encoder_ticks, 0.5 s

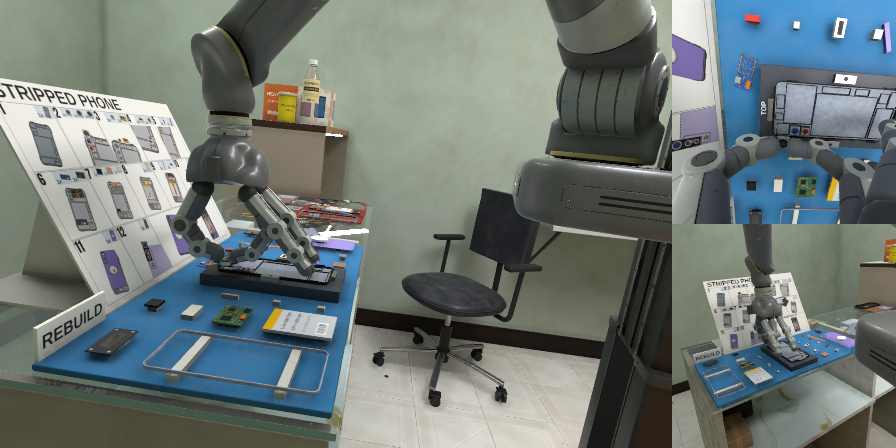R joints -66 55 -52 102 37 63 135, 539 252 46, -3 0 -100, -96 -29 3, 8, tips 0 -17 158, 30 120 160, 0 14 160, -30 121 161. Torso joints 905. Base. Camera 192 749 240, 34 -92 -21, -93 -37 10
1299,2670,1454,3214,2466,2769,3580,8,0,-17,158,30,120,160,0,14,160,-30,121,161,905,0,0,2048

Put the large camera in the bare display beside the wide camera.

1309,2671,1448,3217,2466,2770,3584,5,0,-16,157,30,120,160,0,12,159,-30,121,160,905,0,0,2048
